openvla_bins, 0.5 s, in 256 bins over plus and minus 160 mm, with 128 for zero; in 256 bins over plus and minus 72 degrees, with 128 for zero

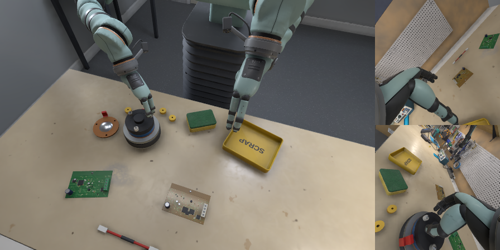R -123 -54 613, -1 57 82, 54 70 -47, 35, tips 13 16 104, 18 64 106, 3 63 105. L 106 -36 444, -1 57 82, 32 -78 54, 81, tips 13 10 103, 18 -89 104, 3 -90 105. Base. Camera 1353, 2 -57 -82

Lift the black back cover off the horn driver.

111 139 123 128 125 124 114 128 128 128 128 128 128 128 128 128 128 128 128 128 128 128 255 128 128 128 128 128 128 128 128 128 128 128 128
